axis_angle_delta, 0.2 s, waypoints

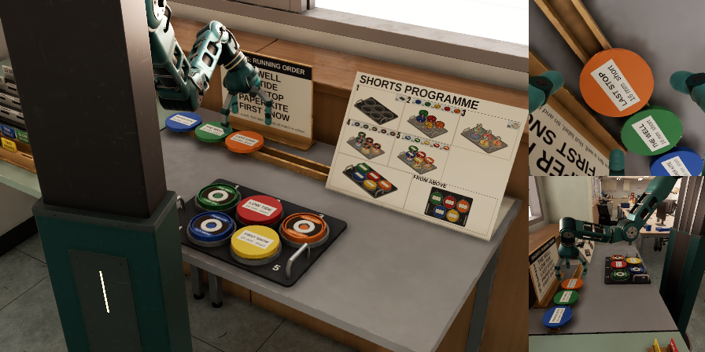R 560 -47 99, 0 0 -100, -11 99 0, 116, tips 0 -67 152, 57 33 152, -58 33 152. Base. Camera -1024 -560 954, 81 24 -53, 26 -96 -2

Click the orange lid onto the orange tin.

position: 0.0 0.0 0.0; gripper: 11.7; thumb: 0.0 0.0 0.0; index: 0.0 0.0 0.0; middle: 0.0 0.0 0.0
base: 0.0 0.0 0.0
